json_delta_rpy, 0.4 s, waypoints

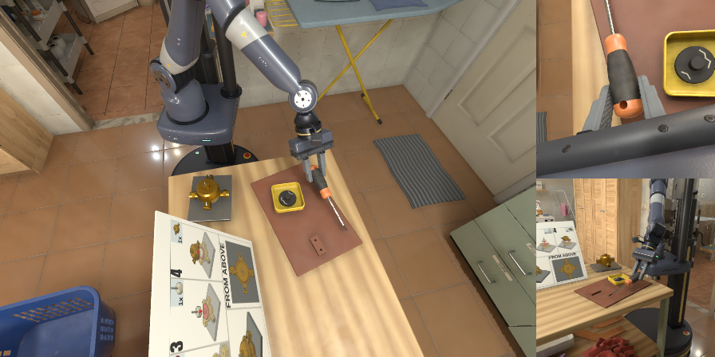R 379 474 919, 47 26 -84, 48 -88 0, 33. Base. Camera 774 362 1507, -53 -4 -84, -7 100 0

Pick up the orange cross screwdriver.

{"arm": {"position": {"x": -11.4, "y": -40.2, "z": 80.7}, "rotation": {"roll": -11.1, "pitch": 19.9, "yaw": -8.2}, "grip": 0.26}}
